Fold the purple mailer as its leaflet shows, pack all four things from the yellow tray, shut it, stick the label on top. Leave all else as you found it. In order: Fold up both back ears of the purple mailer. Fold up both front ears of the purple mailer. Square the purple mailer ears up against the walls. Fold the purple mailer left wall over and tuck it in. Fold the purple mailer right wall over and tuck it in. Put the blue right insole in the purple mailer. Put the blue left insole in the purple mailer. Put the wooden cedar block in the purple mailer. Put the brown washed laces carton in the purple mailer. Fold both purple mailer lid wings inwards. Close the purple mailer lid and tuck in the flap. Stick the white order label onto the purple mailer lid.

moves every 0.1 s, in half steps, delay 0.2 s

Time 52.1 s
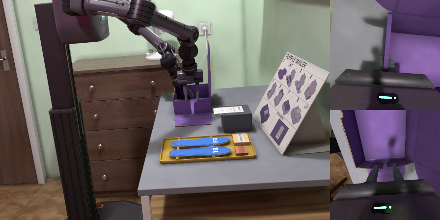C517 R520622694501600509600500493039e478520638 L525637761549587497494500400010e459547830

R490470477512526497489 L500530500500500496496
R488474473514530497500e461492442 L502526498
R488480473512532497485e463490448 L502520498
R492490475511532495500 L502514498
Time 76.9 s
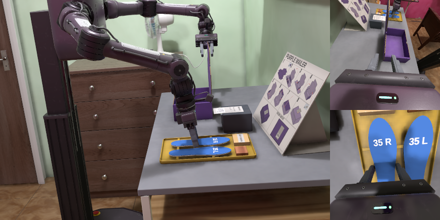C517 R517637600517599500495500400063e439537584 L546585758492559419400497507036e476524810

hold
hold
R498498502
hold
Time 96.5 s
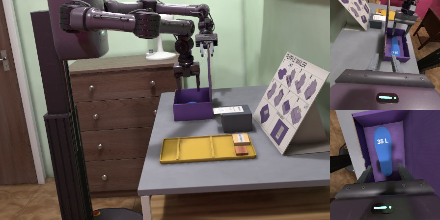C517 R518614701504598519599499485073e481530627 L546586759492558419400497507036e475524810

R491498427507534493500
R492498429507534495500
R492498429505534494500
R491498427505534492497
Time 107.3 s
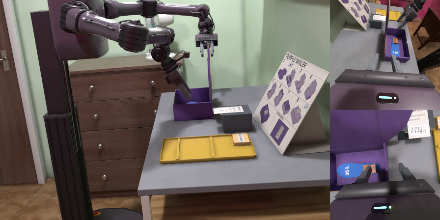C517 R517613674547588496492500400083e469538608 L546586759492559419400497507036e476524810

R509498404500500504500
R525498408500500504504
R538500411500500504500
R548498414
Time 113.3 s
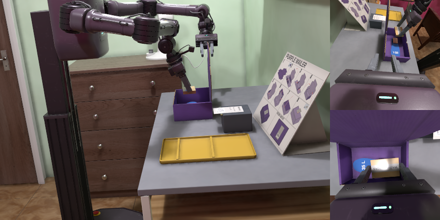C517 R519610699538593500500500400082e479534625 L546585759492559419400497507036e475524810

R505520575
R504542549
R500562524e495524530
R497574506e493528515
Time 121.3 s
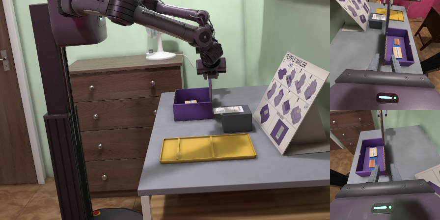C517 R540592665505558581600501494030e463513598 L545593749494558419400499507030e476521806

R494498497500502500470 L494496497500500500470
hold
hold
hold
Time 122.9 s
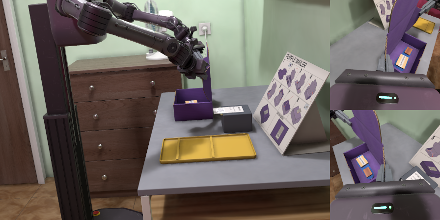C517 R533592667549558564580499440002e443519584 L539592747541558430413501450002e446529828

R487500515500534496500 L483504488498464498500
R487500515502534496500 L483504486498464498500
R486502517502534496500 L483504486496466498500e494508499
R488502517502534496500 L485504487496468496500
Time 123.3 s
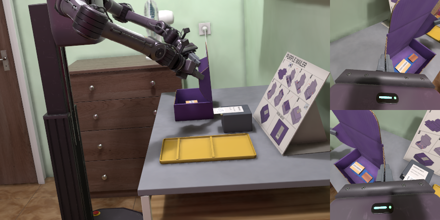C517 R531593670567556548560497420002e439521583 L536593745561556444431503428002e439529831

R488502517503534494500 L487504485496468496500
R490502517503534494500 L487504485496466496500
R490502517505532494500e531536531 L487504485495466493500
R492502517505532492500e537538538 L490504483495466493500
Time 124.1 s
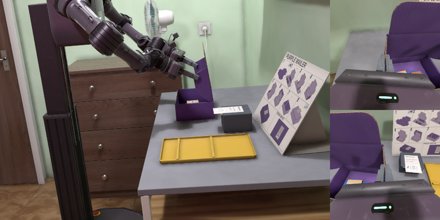C517 R527594676587548507508498400002e449535594 L532594740586548482479502402002e438543824

R488508519503522486500e549544595 L487510489495476486500
R487506537505508488500e480580560 L489510493497486488500
R487504535505498490500e412606522 L491510493499496490500
R489504505501498490500e373600500 L489508489499504490500
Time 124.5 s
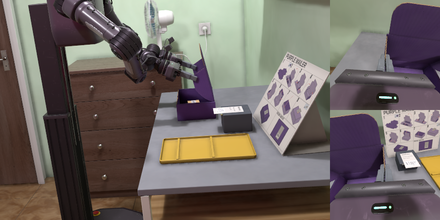C517 R526596679591540490488502401002e462544613 L530596739592540500500499400002e440558811

R492506483497498490500e396564496 L489508487501506490500
R493506485497500490500e448526499 L493508489501504492500
R497506494497500490500e479514508 L495508493501500490500
R498510498497500484500 L494512495499500486500
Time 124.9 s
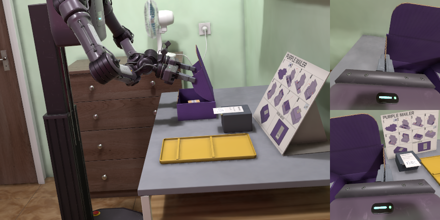C517 R524597679594533488487502401002e441564616 L528597738595532500501498400002e439561808

R494518501498500474500e468526525 L492520497498500476500
R490524501497500468500e452536538 L490526499499500468500e479530468
R488526501497500464500e454536546 L488528499499500466500e464538456
R490522501499500470500e466528545 L490526499499500472500e464534456
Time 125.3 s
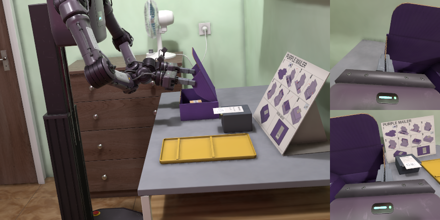C517 R524600678598517488487503401002e435568619 L528600738599517500501497400002e438564805

R494512501497500484500e483514529 L494514497499500486500e480518474
hold
hold
R498498502
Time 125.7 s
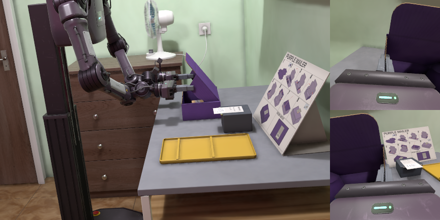C517 R523604679599500488488504401002e427574627 L526604738600500500500496400002e431570797

R496498502500500500514
hold
R498498502
hold
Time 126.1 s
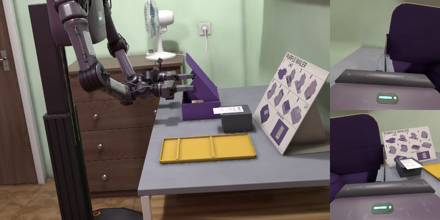C517 R523604679599500487487504401002e427574627 L527604738600500500500496400002e431570797

hold
hold
R488498501
R462498502e464508503
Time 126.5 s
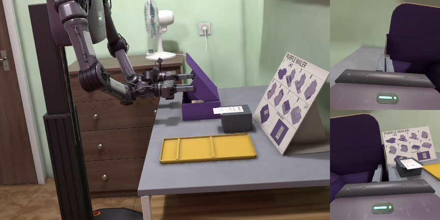C517 R523604679599500488488504401016e427574627 L527605738600500500500496400002e431570797

R446498501498498500500e442508493
R451492489492490499503e451496467
R468486477488482499505e464480438
R483482462484476501500e473462417
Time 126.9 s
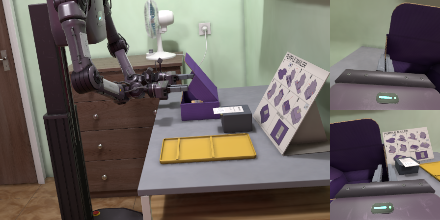C517 R515604679599500489489503401016e420575626 L526605738600500499499495400002e431570797

R492480457480472500509e482448408 L500500500
R492480457478470500500
R490480457480470500503
R492478459480470500500
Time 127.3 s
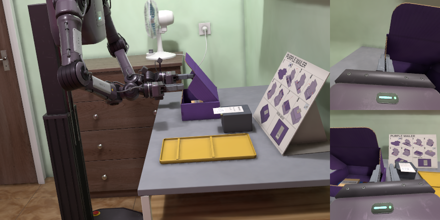C517 R511600671600500508508489401025e413567610 L526604738600500499499496400002e431570797

R493480467480470500500
R496480476482470498500
R499480486486470497504
R504480496488468495500
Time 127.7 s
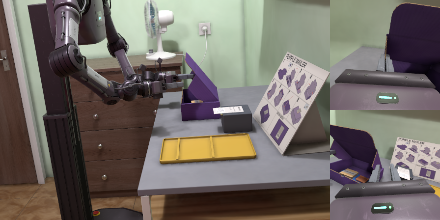C517 R510596663595504531531474408028e414551592 L526604738600500499499496400002e431570797

R507480507491466493500
R509480513491466491500
R509480515493466491500
R509480515493466493500
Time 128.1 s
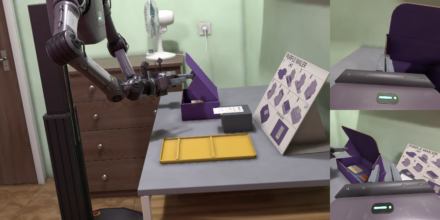C517 R511592662585503553551465421032e416539584 L526604738600500500500496400002e431570797

R508480517493466493503
R506482517493466491500
R507482515493464491505
R507482513493466491500
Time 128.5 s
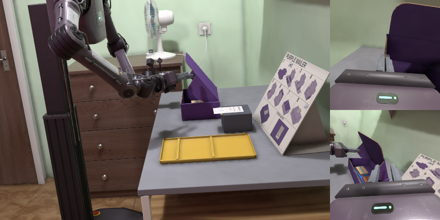C517 R513588666568502573567457439032e419534582 L526604738600500500500496400002e431570797

R507482515493466491500
R507482515491466493500
R507480515491466493500
R505482513493466491500
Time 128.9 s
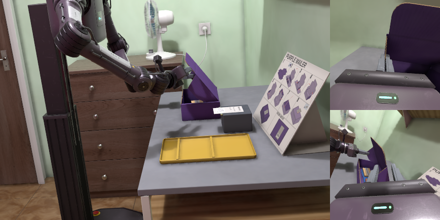C517 R515584668547503588577450461037e424532582 L526604738600500500500496400002e431570797

R505482513493466491503
R505482513493466493500
R505484511495470493500
R501490506496484496500
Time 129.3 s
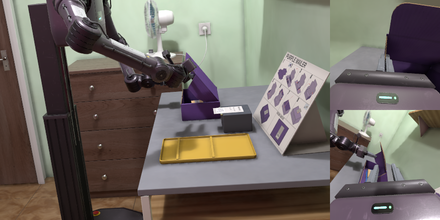C517 R517580671523506597581443485037e432531584 L526604738600500500500496400002e431570797

hold
hold
L498500502500500500500
hold
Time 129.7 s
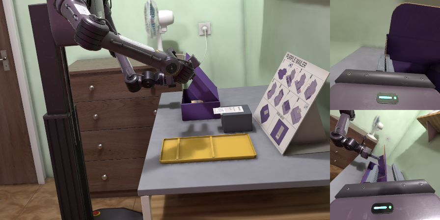C517 R517579672513508599581441494040e438529586 L526605737600500499499496400002e431570797

hold
hold
hold
R500500504
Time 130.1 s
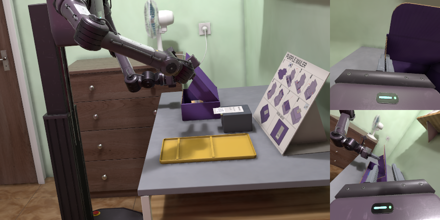C517 R517579672513508599581441494040e438529586 L526605738600500499499496400002e431570797

hold
hold
hold
R502500524
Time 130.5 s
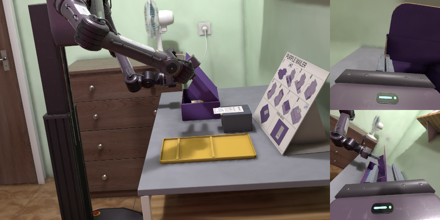C517 R518579672513508599581441494040e439530586 L526605738600500499499496400002e431570797

R504504547
R505504555498500500500
R505504551
R501502532
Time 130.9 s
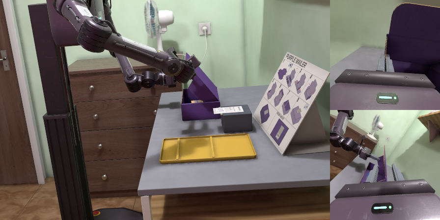C517 R519580678513508599581441494040e440531587 L526605737600500499499496400002e431570797

hold
hold
R498498500500500500460 L498500502500498500514
hold
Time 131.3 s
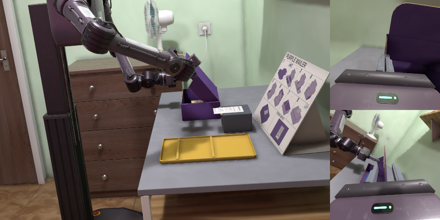C517 R519580684513508599580441495040e443533589 L526605738600500499499496400002e431570797

L498500502500500500500
hold
hold
hold
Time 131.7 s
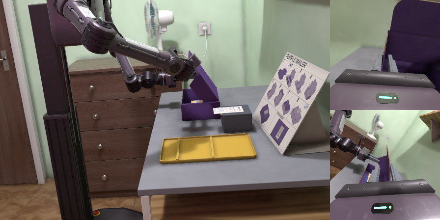C517 R519580684513508599580441495023e443533589 L526605738600500499499496400016e431570797

hold
hold
L496498502
L476498502e482504500
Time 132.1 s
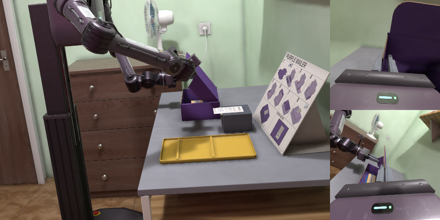C517 R519580684513508599580441494002e443533589 L526605738600500499499496400016e431570797

R498500502498500500500 L456498502e462506502
L448498501e454506502
L449496505502502498510e455500508
L458480524508512499500e457476548
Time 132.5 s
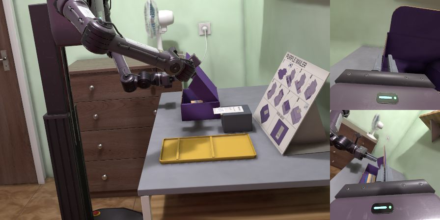C517 R519580684513508599580441494002e443533589 L520605738600500499499496400016e427571798

R496502502e506494501 L466460543516522499519e474444590
R490508503499500494500 L467452549520528498500
R484514503497500488500 L470456545520528500527
R480518502497500486500 L477462530520528502500
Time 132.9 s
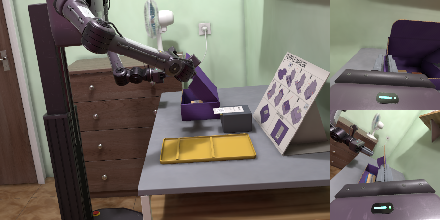C517 R519580684513508599580440494002e443533589 L511599744599500488488505401021e418565808

R478520502497500486500 L485468513522526506506
R480520502497502486500 L493476493523522510500
R480520502497502486500 L498482480523520514506
R482522502497500486500 L498486474523520514500
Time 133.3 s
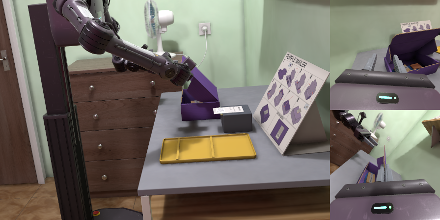C517 R515584684514507599572431495002e441533589 L507591749595508468467520408049e420545826

R482522502497500486500 L498488474523520514506
R482522500497500486500 L501488472523520516500
R482522500497502486500 L501488472525520516505
R482522500497502488500 L499488472525520516500
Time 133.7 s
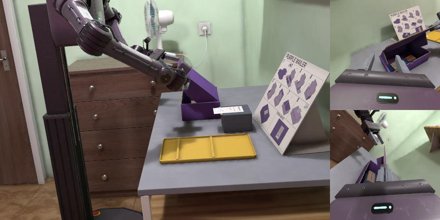C517 R511588684514506599564423495002e440534588 L507588743587525457451531418061e423534832

R484520501497502488500 L499486472524520518506
R490514501 L498486474523520516500
R496506500498502498500 L496486474523520516506
L496488474524520518500
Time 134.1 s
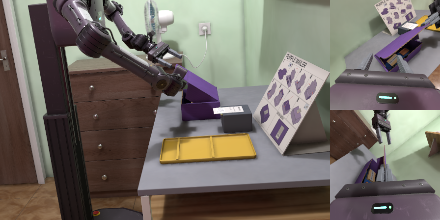C517 R507592685515505599556417496002e439535589 L507585736575544452435538434072e427526835

L496488474525520516506
L496488474525520516500
L496488476524522518505
L496488478524520518500
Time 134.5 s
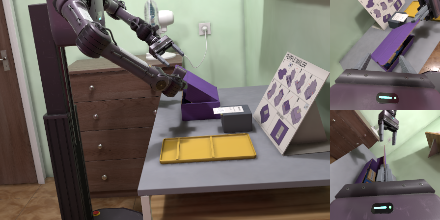C517 R507592685515505599556417496002e439536589 L507583730562562451422539451084e431524834

L496488478525520516506
L496488478527520517500
L496488478526520519506
L494488475524520518500e597498433
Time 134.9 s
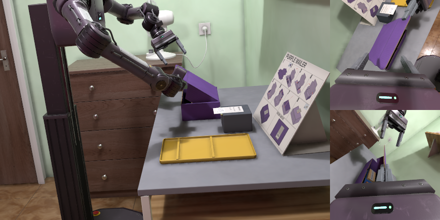C517 R507592685515505599556417496002e439536589 L507580725546577456411536471095e445532828

L492488475524520518505e594472434
L494486475524520518500e590446438
L496488476525520516504e582422441
L499496468521516514500e570426438
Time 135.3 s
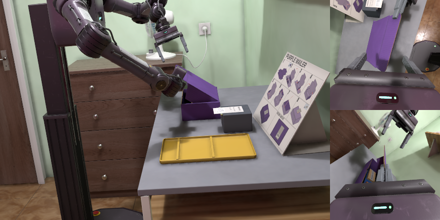C517 R507592685515505599556417496002e439536589 L507577720529589466404528491106e466531814

L502504456517512510500e559446431
L504518438511508507500e551456422
L505532424e541460425
L509542428500502500500e531470431
